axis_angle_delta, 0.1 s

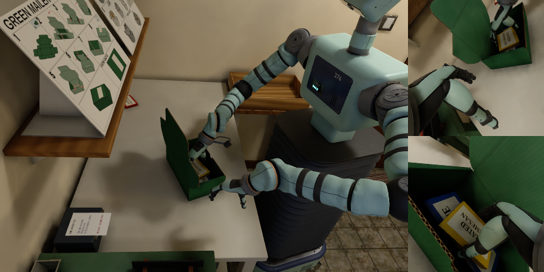R 518 -63 37, 0 0 -100, 94 34 0, 74, tips 12 -2 104, 17 85 105, 3 84 105. L 487 185 131, -1 0 -100, -80 60 0, 81, tips 12 10 103, 17 -89 104, 3 -90 105. Base. Camera 776 648 824, -29 -72 -64, -95 31 8

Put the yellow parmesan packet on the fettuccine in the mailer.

right position: 0.0 0.0 2.6; gripper: 7.6; thumb: 0.0 0.0 0.0; index: 0.0 0.2 -0.1; middle: 0.0 0.3 0.0
left position: -0.1 0.0 0.1; rotation: 0.53 -0.84 -0.10 0.5; thumb: 0.0 -0.1 0.0; index: 0.0 -0.1 0.0; middle: 0.0 0.0 0.0
base: 0.0 0.0 0.0
